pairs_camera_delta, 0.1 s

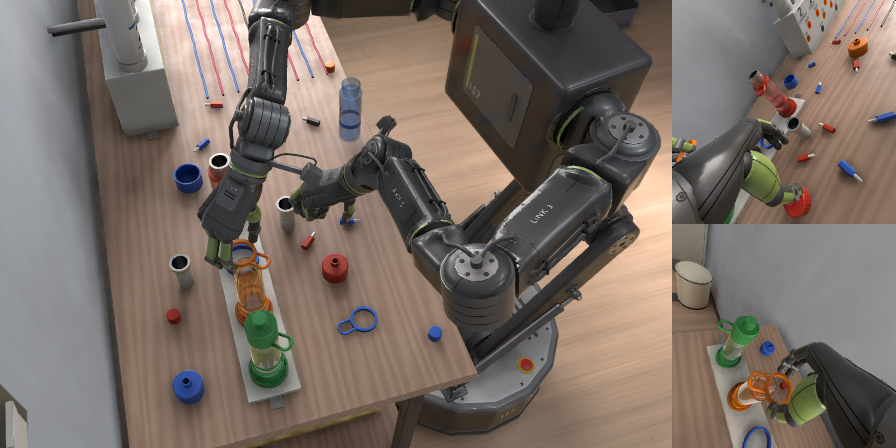R -155 42 1102, 0 58 82, -59 66 -47, 44, tips 15 16 125, 24 75 125, 6 75 125, -10 41 60, -21 40 55. L -19 -21 1257, -1 59 81, 97 20 -14, 61, tips 15 -9 124, 24 -85 125, 6 -85 126, -10 -40 66, -21 -39 60. Base. Camera 1120, 0 -58 -81

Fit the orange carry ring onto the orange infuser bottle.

R: position x=+6 y=+17 z=+1 rotation rx=-0.4 ry=-0.5 rz=-0.8 grip=-14 thumb thumb_x=+0 thumb_y=+6 thumb_z=+0 index index_x=-1 index_y=-2 index_z=-1 middle middle_x=+0 middle_y=-3 middle_z=-1 ring ring_x=+0 ring_y=+0 ring_z=+0 little little_x=+0 little_y=+0 little_z=+0 | L: position x=+0 y=+1 z=+1 rotation rx=+0.0 ry=+0.1 rz=-0.1 grip=+1 thumb thumb_x=+0 thumb_y=+0 thumb_z=+0 index index_x=+0 index_y=+0 index_z=+0 middle middle_x=+0 middle_y=+0 middle_z=+0 ring ring_x=+0 ring_y=+0 ring_z=-1 little little_x=+0 little_y=+0 little_z=+0 | base forward=+0 left=+0 turn_left=+0.0
